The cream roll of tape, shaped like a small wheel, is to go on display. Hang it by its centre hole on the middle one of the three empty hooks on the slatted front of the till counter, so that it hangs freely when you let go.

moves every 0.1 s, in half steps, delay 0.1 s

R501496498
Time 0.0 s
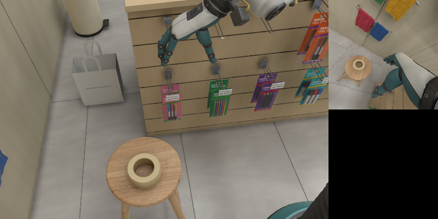C551 R507618385500600500400500502096t515488623i521606624m504606625r487607622l472604602e603585420

hold
Ri501500500r500489501l500498501
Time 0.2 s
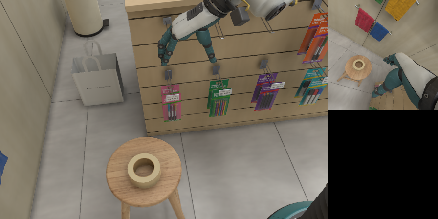C551 R507618386500600500400500502096t515488623i521606624m504606625r487607622l472604602e603585420

Ri502500500m501500500r500458494l502476507
Ri502500500m502500500r502437467l506446496
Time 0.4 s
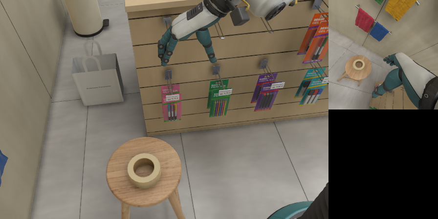C551 R507618386500600500400500502096t515488623i522605624m504606625r487599622l472602603e603585420

Rm502500500r503450448l507440468
Rl505462455
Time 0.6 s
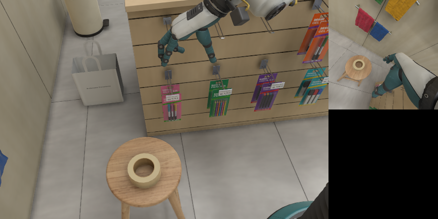C551 R507618386500600500400500502096t515488623i523605624m505606625r489549602l476561605e603585420

Rl501489465
Rl500500486
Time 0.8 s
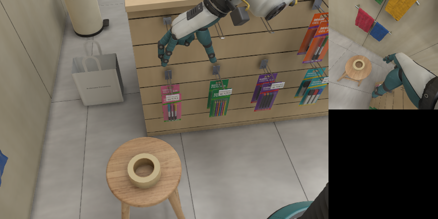C551 R507618386500600500400500502096t515488623i523606624m506606625r490539572l479537570e603585420

Rr500501495l500501494
hold
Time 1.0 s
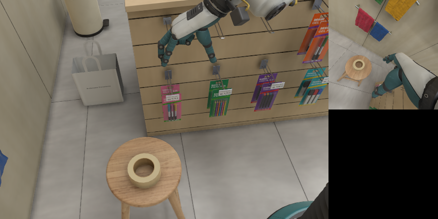C551 R507618386500600500400500502096t515488623i523606624m506606625r490539570l478538563e603585420

R497498501
R493500505501500503500e502516497
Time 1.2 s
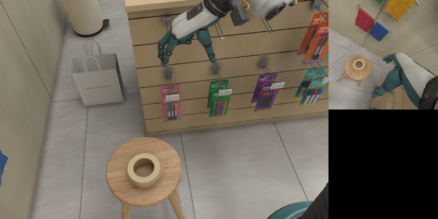C551 R507618386500600500400500502096t515488623i523606624m506606625r490540567l478539560e603585420

R488504509500500504500e497534494
R482508515499500506500e495546493
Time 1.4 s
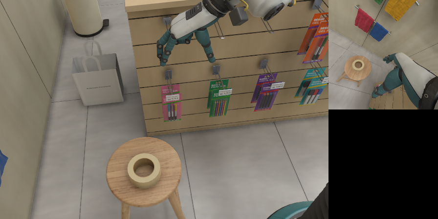C551 R506619386499600500400499502096t515488623i523606624m506606625r490540566l478539560e603586420

R476512521499498509500e494548490
R473516524499498509500e493558484
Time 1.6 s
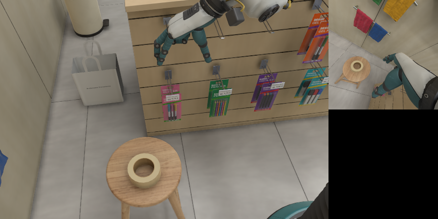C551 R503620388497600499400497502096t515488623i523606624m506606625r490540566l478539560e603590419

R472524525499500509500e490566481
R471534527499500509500e489572475
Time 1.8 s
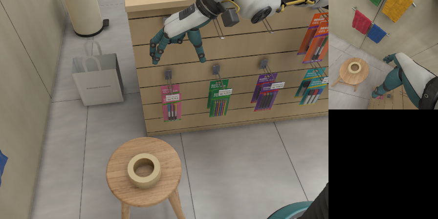C551 R500622391494600499400494501096t515488623i523606624m506606625r490540566l478539560e602596418

R468540528499500509500e487576470
R469548526500498507500
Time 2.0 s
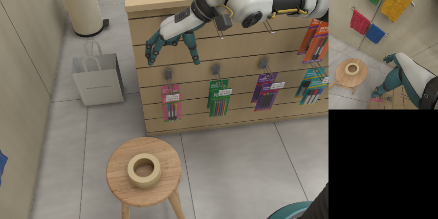C551 R497626394491600498400491501096t515488623i523606624m506606625r490540566l478539560e601603415

R471560523501498505500
R470568515
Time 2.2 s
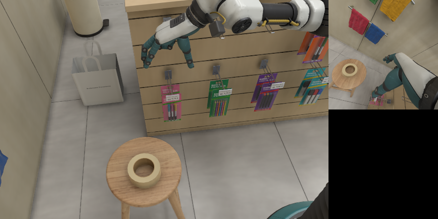C551 R494632397489599498401489501096t515488623i523606624m506606625r490540566l478539560e599611412

R473578507502498501500
R474584497502496501500
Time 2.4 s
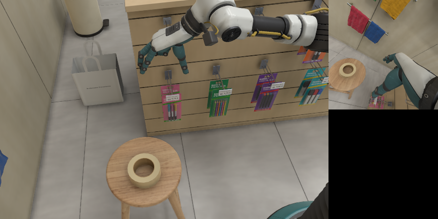C551 R490640399488599498401488500096t515488623i523606624m506606625r490540566l478539560e597620407

R477588487503494499500
R480590475502494497500
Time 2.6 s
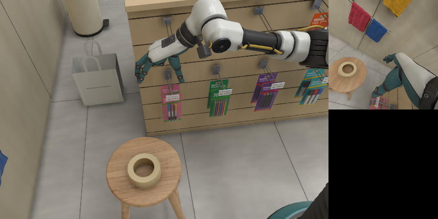C551 R488649398488599498401488498096t515488623i523606624m506606625r490540566l478539560e594628400

R480590463503492495500
R483588453503490495500
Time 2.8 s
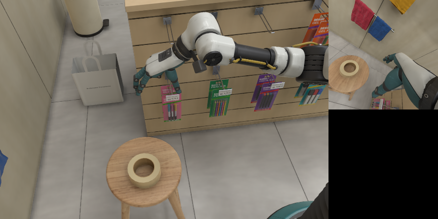C551 R485659396490599499401490496096t515488623i523606624m506606625r490540566l478539560e592635392

R485584445503488495500
R488576440502488492500
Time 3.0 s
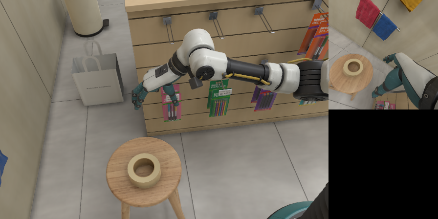C551 R484668391492600499401492492096t515488623i523606624m506606625r490540566l478539560e589640384

R489570438502488492500
R493560440501488494500
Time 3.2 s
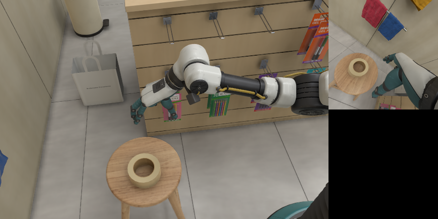C551 R482676385495600499401495487096t515488623i523606624m506606625r490540566l478539560e586645376

R494550441500488496500
R496540447500488496500
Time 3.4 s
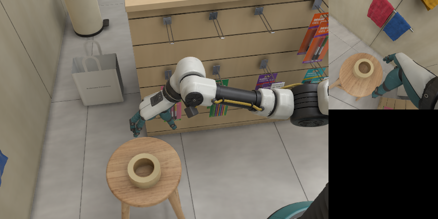C551 R482683379497600499401497483096t515488623i523606624m506606625r490540566l478539560e584647369

R497530457502490497500
R498520467501494498500
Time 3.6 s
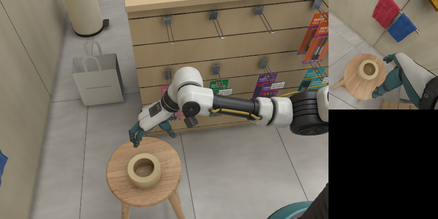C551 R481687373499600499402499479096t515488623i523606624m506606625r490540566l478539560e582649364

R501510478501496498500
R501502489
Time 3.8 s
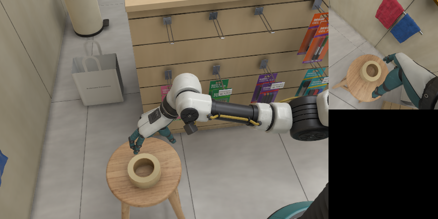C551 R481689370500600500403500477096t515488623i523606624m506606625r490540566l478539560e581649361

hold
hold
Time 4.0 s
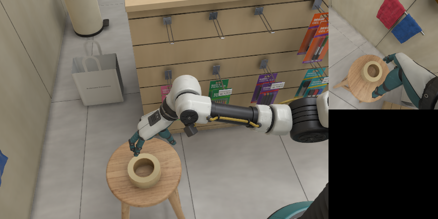C551 R481690370500600500403500476096t515488623i523606624m506606625r490540566l478539560e581650360

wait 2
R501494498
R502492497
hold
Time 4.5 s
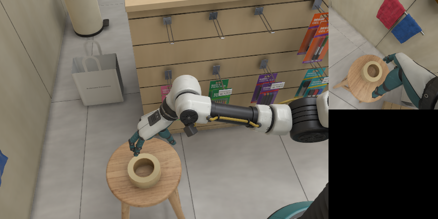C551 R481690370500600500403500476096t515488623i523606624m506606625r490540566l478539560e581650360

R503494499
hold
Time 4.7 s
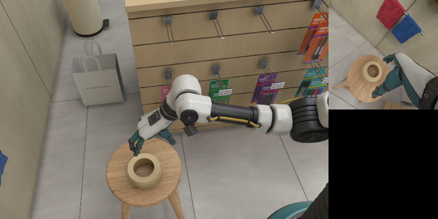C551 R481689369500600500403500476096t515488623i523606624m506606625r490540566l478539560e581650360

hold
hold
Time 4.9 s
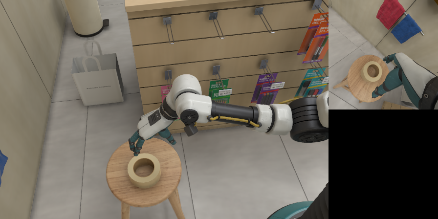C551 R481689370500600500403500476096t515488623i523606624m506606625r490540566l478539560e581650360

R501512498t500511501i500485501m500488500
R501530498
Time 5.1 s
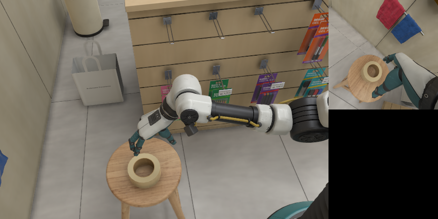C551 R481689370500600500403500476096t515488623i523605625m506606625r490540566l478539560e581650360

R500552500t500514501i501488500m500488500
R500568500t500512500i501489500m500488500
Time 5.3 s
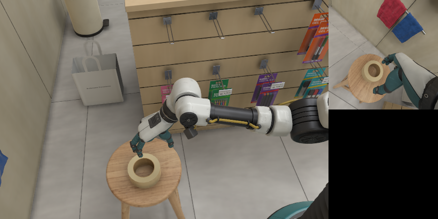C551 R481694370500600500403500476080t515498624i523591625m506595625r490540566l478539560e581650359

R500574500t500512500i500488500m500488500
R502568501t500511500i500495500m500488500
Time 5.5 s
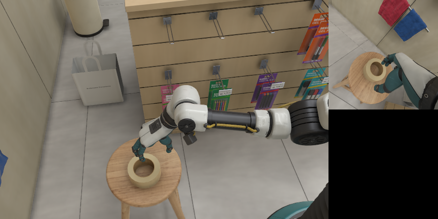C551 R481702370501600500403501476066t515506625i524585626m506588625r490540566l478539560e581650358

R502550501t500504500i500495500m500495500
R503534499t500503500m500496500
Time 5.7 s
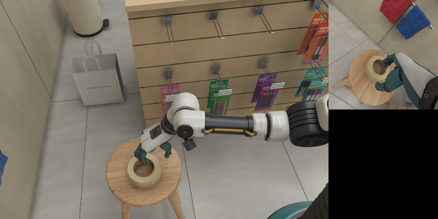C551 R481709370501600500403501476054t515512625i524581625m506581625r490540566l478539560e580650357

R501514498501500503500t500499500i500499500m500499500
Rt500506499i500498499m500496499r500500499l500501499
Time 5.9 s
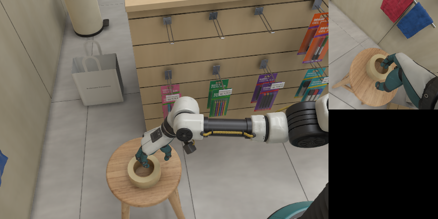C551 R481712370500600500403500476051t515513624i524578626m506580625r490540566l478539560e579650356

Rt500503500i500499500m500499500
Rt500506500i500497500m500497500
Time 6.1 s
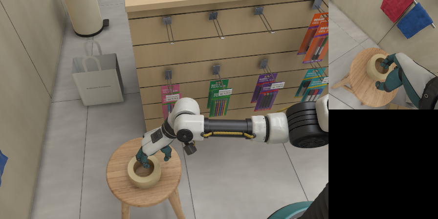C551 R481712370500600500403500476048t515515624i524578625m506578625r490540566l478539559e579650356

Rt500499500i500501500m500501500l501500501
R501500498i500501500r500500501
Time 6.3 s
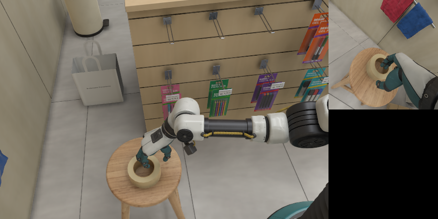C551 R481712370500600500403500476044t515517624i524577625m506577625r490540566l478540559e580650356

R501504498
R501506498
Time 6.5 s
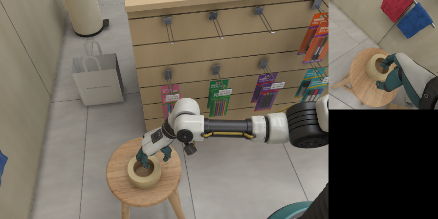C551 R481713370500600500403500476048t515516624i524578625m506578625r490540566l479539560e579650356

R500506500
R500506500
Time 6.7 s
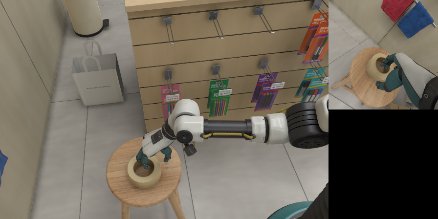C551 R481714370500600500403500476048t515515624i524578625m506579625r490540566l479539560e579650356

R502508501500500500500
R503508499
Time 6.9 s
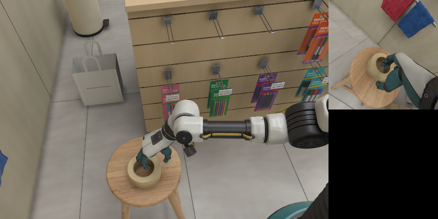C551 R481715370500600500403500476048t515515624i524578625m506579625r490540566l479539560e579650356

R501506498
R501506498
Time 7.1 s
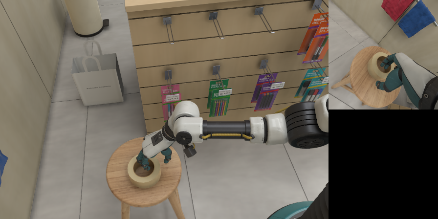C551 R481716370500600500403500476048t515515624i524578625m506579625r490540566l479539560e578650356

R501508498
R501508498t500505500i500495500m500495500
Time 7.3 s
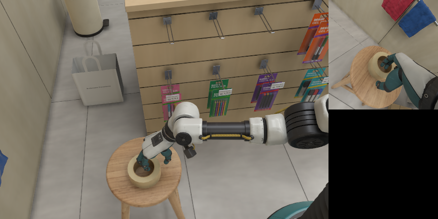C551 R481717370500600500403500476048t515515624i524578625m506579625r490540566l479539560e578649356

R501508498
R502508501t500508500i500492500m500492500
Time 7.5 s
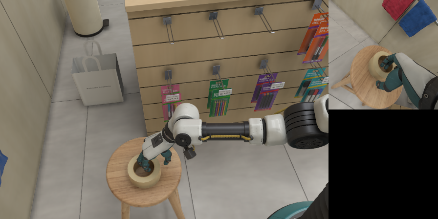C551 R481718370500600500403500476044t515517624i524576625m506576625r490540566l479539560e578649355

R502508501t500509499i499496499m500497499r500500499l500500499
R503508499t500502500i500496500m500497500
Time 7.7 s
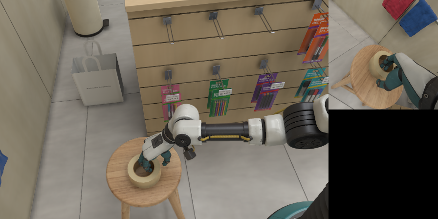C551 R481720370500600500403500476035t515522624i524571625m506572625r490540566l479539560e577649355

R501506498t500502500i500496500m500496500
R501504498t500501501
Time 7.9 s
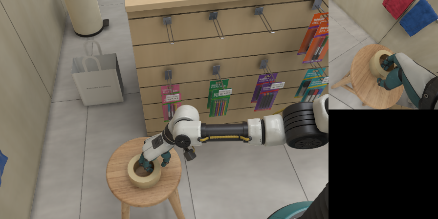C551 R481721370500600500403500476031t515524624i524569625m506571625r490540566l479539559e577649355

Rt500503500m500497500r500500501
Rt500506499i500497500m500497500r499500500
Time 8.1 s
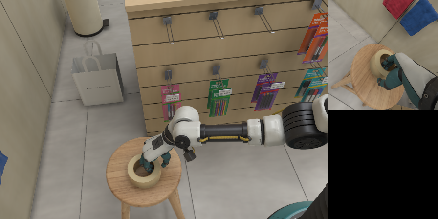C551 R481722370500600500403500476027t515525624i524567625m506568625r490540566l479539559e576649355

Rt501517495i499491498m500492497r500500498l500500498
Rt502522493i498488497m500490496r500500497
